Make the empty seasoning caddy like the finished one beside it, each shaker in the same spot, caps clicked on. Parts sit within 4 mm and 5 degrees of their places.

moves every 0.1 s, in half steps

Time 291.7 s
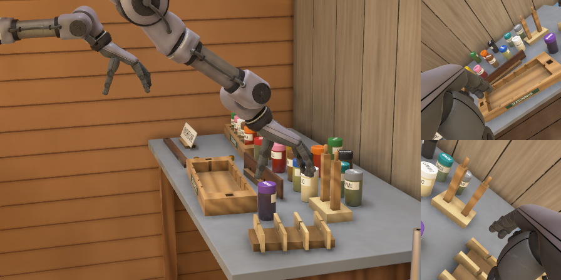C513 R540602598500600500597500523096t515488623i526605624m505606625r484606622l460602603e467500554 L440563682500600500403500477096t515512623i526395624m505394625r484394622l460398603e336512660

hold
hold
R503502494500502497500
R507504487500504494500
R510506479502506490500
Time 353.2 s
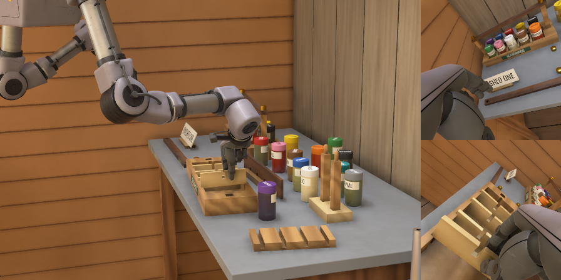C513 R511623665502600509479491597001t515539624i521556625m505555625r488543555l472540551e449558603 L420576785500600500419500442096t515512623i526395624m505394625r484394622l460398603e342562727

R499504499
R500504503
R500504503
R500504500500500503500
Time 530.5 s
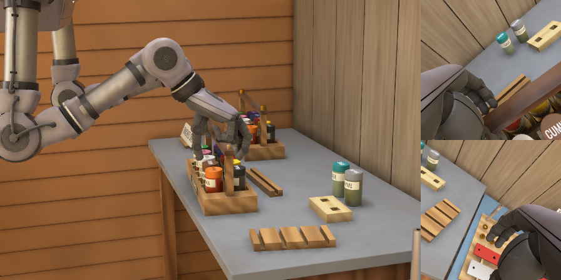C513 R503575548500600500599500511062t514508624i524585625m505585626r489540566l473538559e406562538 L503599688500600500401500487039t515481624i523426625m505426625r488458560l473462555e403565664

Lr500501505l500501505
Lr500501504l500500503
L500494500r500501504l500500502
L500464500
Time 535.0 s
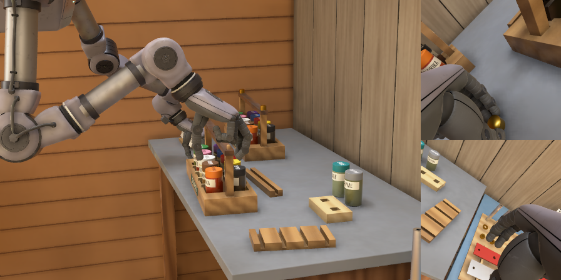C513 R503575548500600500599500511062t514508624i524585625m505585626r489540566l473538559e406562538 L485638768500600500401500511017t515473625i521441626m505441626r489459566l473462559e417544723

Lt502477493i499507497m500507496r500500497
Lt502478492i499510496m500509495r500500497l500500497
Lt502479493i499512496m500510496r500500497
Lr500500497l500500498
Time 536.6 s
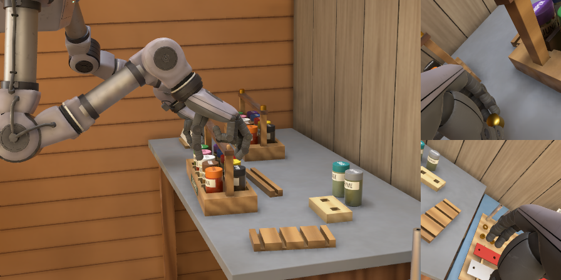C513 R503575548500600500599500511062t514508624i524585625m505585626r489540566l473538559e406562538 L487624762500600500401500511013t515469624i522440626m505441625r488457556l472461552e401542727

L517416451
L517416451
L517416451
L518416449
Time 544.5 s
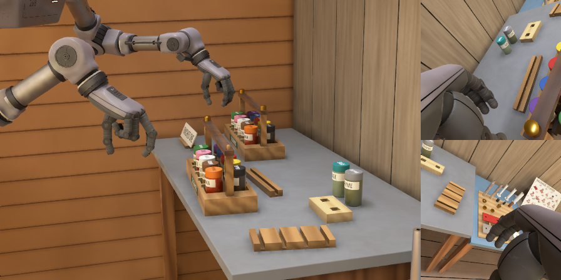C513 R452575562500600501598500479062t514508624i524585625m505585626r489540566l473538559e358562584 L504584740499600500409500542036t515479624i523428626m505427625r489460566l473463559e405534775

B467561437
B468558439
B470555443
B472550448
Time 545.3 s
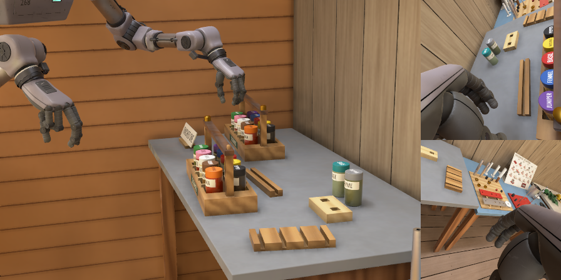C513 R414575589500600500588500452062t514508624i524585625m505585626r489540566l473538559e328562637 L514584744499600500424500565036t515479624i523428626m505427625r489460566l473463559e429533806

B493511488
hold
hold
hold
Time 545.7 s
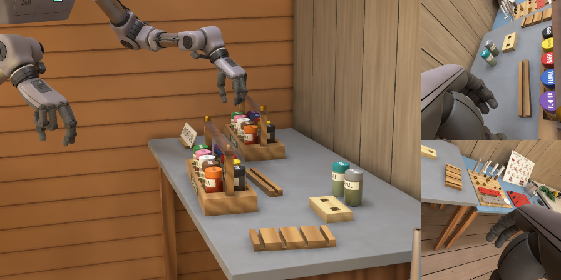C513 R410575591500600500586500449062t515508624i524585625m505585626r489540566l473538559e327562642 L515584744499600500426500568036t515479624i523428626m505427625r489460566l473463559e431533808

hold
hold
hold
L500528517500512500500t500501500i500499500m500499500
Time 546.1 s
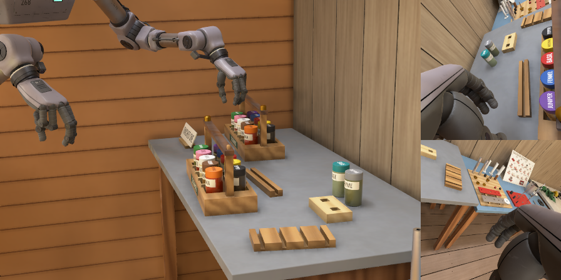C513 R410575591500600500586500449062t514508624i524585625m505585626r489540566l473538559e327562641 L515584744499600500426500568036t515479624i523428626m505427625r489460566l473463559e431533808

L499558534500526500500t500503500i500497500m500497500
L501574544500532500500
L502580548500536500500
L502582548499536499500
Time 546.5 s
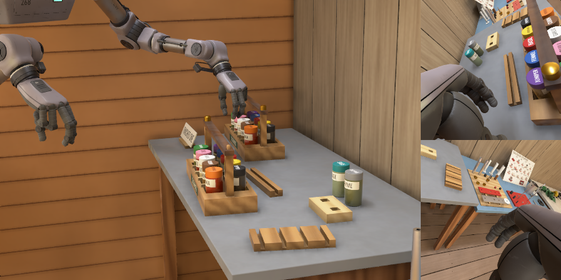C513 R410575591500600500586500449062t514508624i524585625m505585626r489540566l473538559e327562642 L515599753499600500443500582041t515481624i523425626m505424626r489460566l473463559e431533808

L500580550501536499500
L500584552501536499500
L502580548501536499500
L502578545501534499500
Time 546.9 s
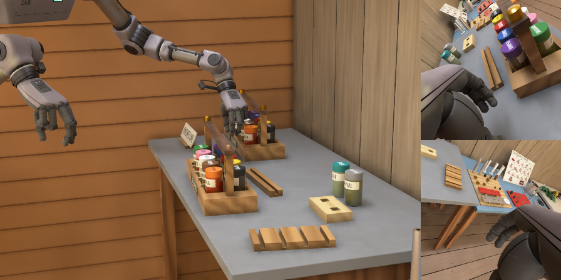C513 R410575592500600500586500449062t515508624i524585625m505585626r489540566l473538559e327562642 L515616763500600500465500594042t515481624i523425626m505424626r489460566l473463559e435538800

L501574544500534500500
L499554531500526500500
L501534521501516499500
L500518511503508500500
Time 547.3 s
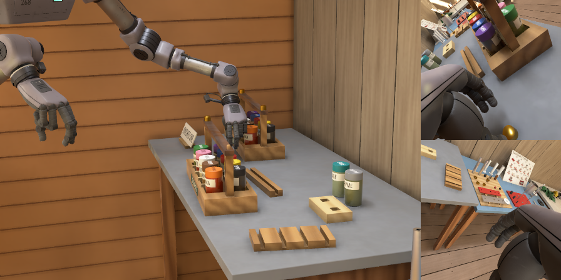C513 R410575591500600500586500449062t514508624i524585625m505585626r489540566l473538559e327562642 L515628770500600499484501599042t515481624i523425626m505424626r489460566l473463559e444541790

hold
hold
hold
L500516503t500498500i500503500m500502500
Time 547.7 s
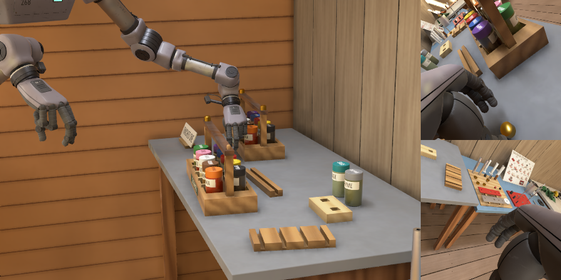C513 R410575592500600500586500449062t514508624i524585625m505585626r489540566l473538559e327562642 L515628770500600500485500599042t515481624i523425626m505424626r489460566l473463559e445542788

L500532503t500494500i499506500m500505500
L501538499i499506500m500505500
L501536499501498499500t500495500i499506500m500505500
L501530501t500496500i499506500m500505500
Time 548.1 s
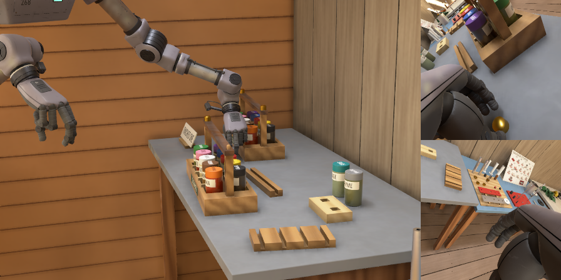C513 R410575591500600500586500449062t515508624i524585625m505585626r489540566l473538559e327562642 L515636770500600500484500599030t515476624i522432626m505430626r489460566l473463559e450542781

L499522501t500496500i499506500m500505500
Lt500496500i499506500m500506500
L500502500t500496500i499507500m500506500
Lt500496500i499507500m500506500
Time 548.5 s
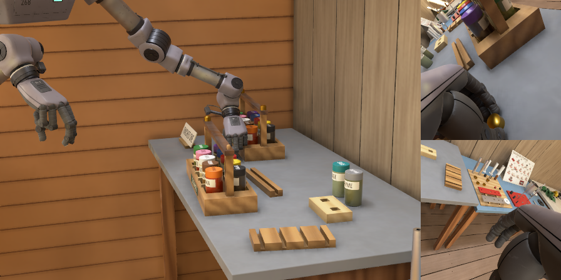C513 R410575592500600500586500449062t514508624i524585625m505585626r489540566l473538559e327562642 L515638770500600500484500599018t515471624i522439626m505437626r489460566l473463559e453542778

Lt500501500i500502499m500506500
Lt500498500i500504499m500501500
Lt501489497i499507498m500503498r500500499l500500499
Lt502480495i499510497m500506497r500500497l500500497
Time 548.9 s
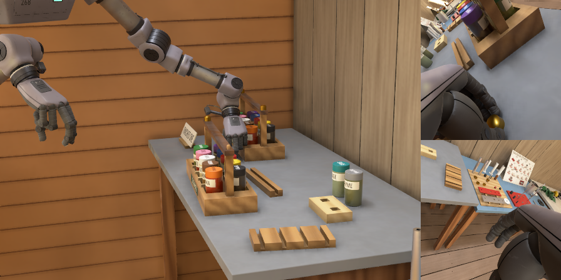C513 R410575592500600500586500449062t514508624i524585625m505585626r489540566l473538559e327562642 L515638770500600500484500599016t514472625i521441626m505440626r489460566l473463559e453542778

Lt502482495m500506497
L501498499i499511496m500507497r500500497l500500497
L500486494500502500500r500500497
L500470486l500500498
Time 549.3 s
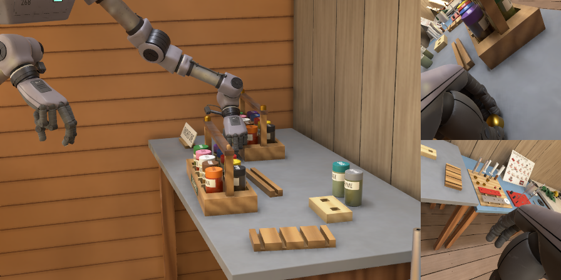C513 R410575591500600500586500449062t514508624i524585625m505585626r489540566l473538559e327562642 L515637770500600500485500599014t514470625i521442626m505440625r489460561l473462555e451542779

L498456463500502500500r500500497l500500498
L497448439500504500500t502482495l500499498
L495444419t502481494i499511496m500508496r500499497l500499498
L495442411497506500500t503479493i499512496m500509496l500499498
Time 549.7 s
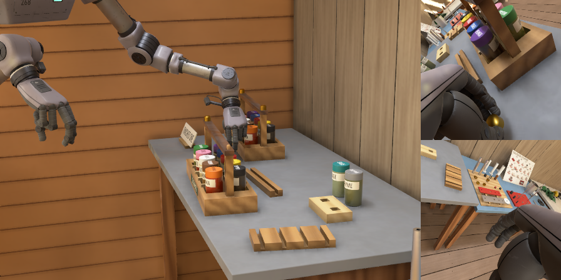C513 R410575592500600500586500449062t514508624i524585625m505585626r489540566l473538559e327562641 L515628761500600501487499599014t514470625i521442626m505440625r489460559l473462553e441545786

L495444408497506500500t503478493i499513496
L498442405499506501500t503477492i499514495m500510496r500499499l500499499
L496444407499506501500t502484495i499511496m500507497
L496442404500506500500i499510496r500499499l500499499
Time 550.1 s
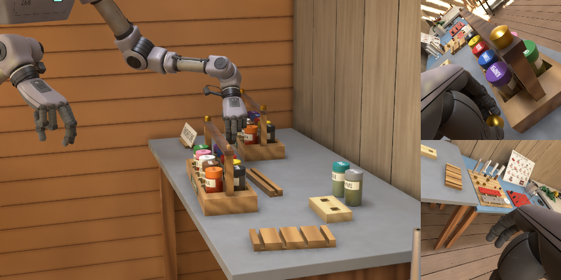C513 R410575592500600500586500449062t515508624i524585625m505585626r489540566l473538559e327562642 L514615739500600500491500600014t514470625i521442626m505440625r488458556l472461551e438549783

L496446407500506500500r500499499
L496450404t503483495
L496454401500506500500
L496454398500506500500
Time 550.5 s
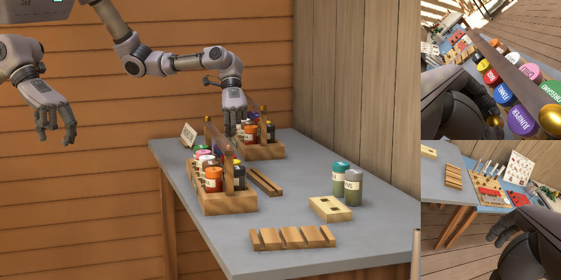C513 R410575592500600500586500449062t515508624i524585625m505585626r489540566l473538559e327562642 L513604718500600501495500600014t515470625i521442626m505441625r488457556l472460551e439554770

L496456401500506500500
L495456399499506501500
L495462399499506501500
L495464397500506500500
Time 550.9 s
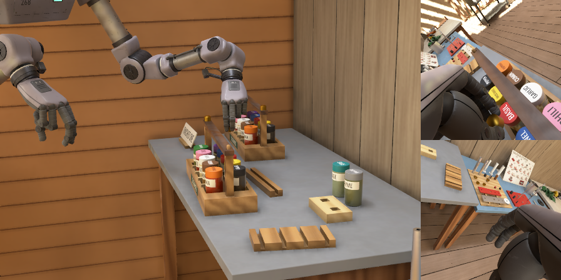C513 R410575592500600500586500449062t515508624i524585625m505585626r489540566l473538559e327562642 L512595697500600500499500600014t515470625i521442626m505441625r488457556l472460551e440556750

L496472395500508500500
L495478391500508500500
L495486391500506500500
L495488391500506500500t502482494
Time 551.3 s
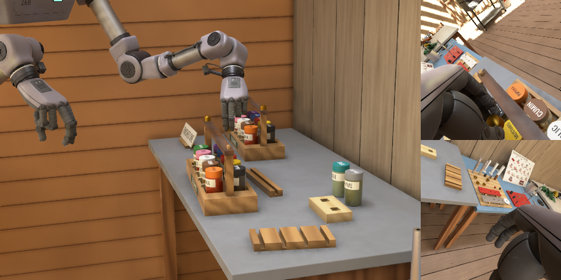C513 R410575591500600500586500449062t514508624i524585625m505585626r489540566l473538559e327562642 L511590675500600500504500600014t515470625i521442626m505441625r488457556l472460551e442553728

L494490390500506500500t502480493i499511496m500508497
L495490391499506499500t502478492i499513495m500509496
L495496399500506497500t503477492
L496500412501506499500
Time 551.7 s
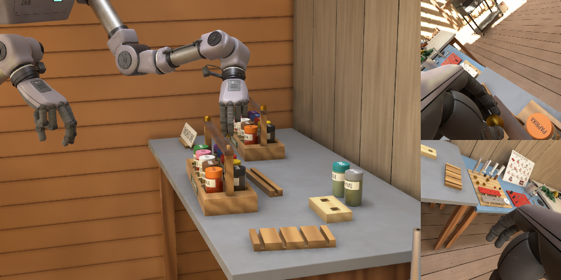C513 R410575591500600500586500449062t515508624i524585625m505585626r489540566l473538559e327562642 L510589652500600500509500600013t514470624i521442626m505440625r488457556l472460551e443545711

L496504435
L498506463499502499500
L499506487
L499502496t502484495i499510497m500507497
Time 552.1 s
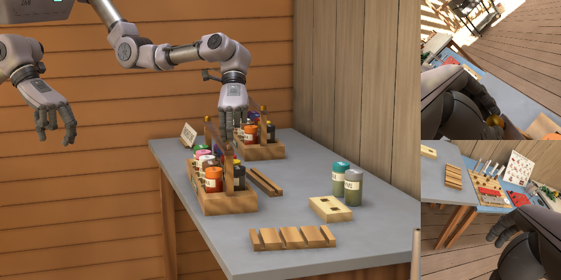C513 R410575592500600500586500449062t515508624i524585625m505585626r489540566l473538559e327562642 L509590643500600500511500599013t514470624i521442626m505440625r488457556l472460551e445540704

hold
hold
hold
L501500499
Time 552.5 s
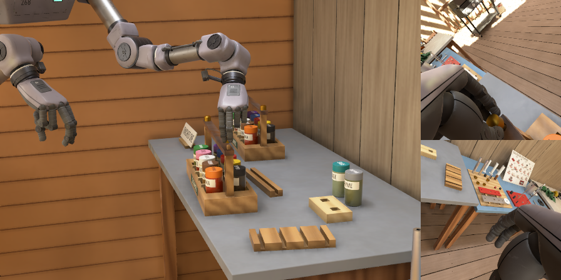C513 R410575592500600500586500449062t515508624i524585625m505585626r489540566l473538559e327562642 L509590643500600500511500599014t514470624i521442626m505440625r488457556l472460551e444540704

L501502499
L501506499
L500508500
L500508500
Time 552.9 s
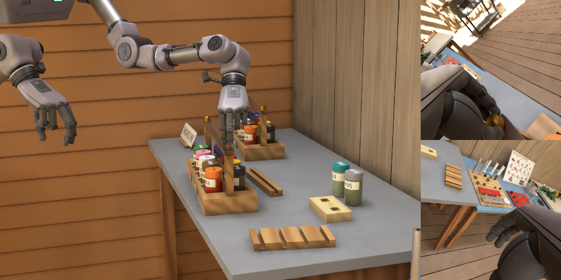C513 R410575591500600500586500449062t514508624i524585625m505585626r489540566l473538559e327562642 L509591643500600500511500599014t514470624i521442626m505440625r488457556l472460551e445539704

L500508500
L500510500
L500510500
L500508500
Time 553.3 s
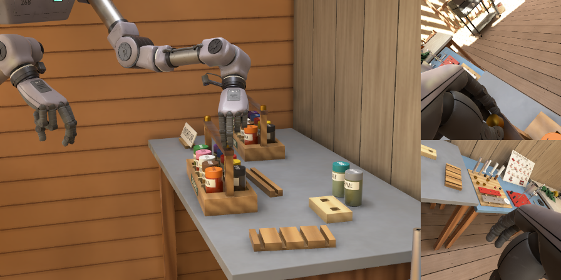C513 R410575591500600500586500449062t515508624i524585625m505585626r489540566l473538559e327562642 L509593643500600500511500599014t514470624i521442626m505440625r488457556l472460551e445540704

L500508500
hold
hold
hold
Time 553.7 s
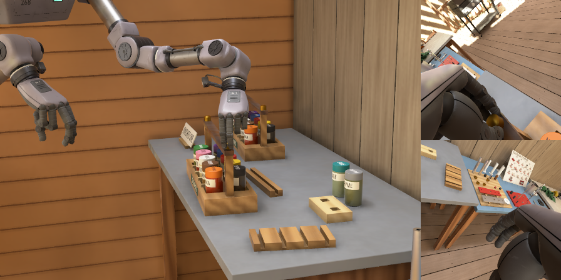C513 R410575591500600500586500449062t515508624i524585625m505585626r489540566l473538559e327562642 L509594643500600500511500599014t514470624i521442626m505440625r488457556l472460551e445539704

L500506500t504477492i499514495m500510496
L500512500t504474490i499516494m500511495
L500514500t504473490
L500518503t504470488i499517493m500513494
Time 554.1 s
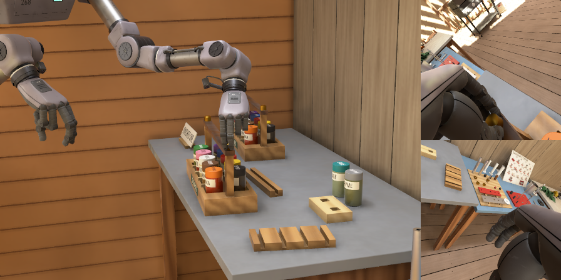C513 R410575591500600500586500449062t514508624i524585625m505585626r489540566l473538559e327562642 L510595642500600500511500599012t515469624i521443626m505441625r488457556l472460551e445539704

L499520504t505467486i498519492m500514493
L496522504t505464483i498520491m500516492
L494524506t505464484
L493522507
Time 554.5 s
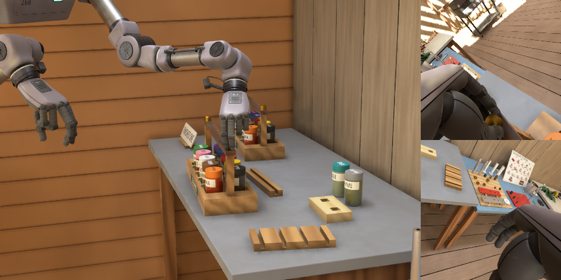C513 R410575591500600500586500449062t515508624i524585625m505585626r489540566l473538559e327562642 L510595642501600499511501599011t514469624i521444626m505442625r488457556l472460551e446539704

L493514507
L493506507
L496502504
L497500503
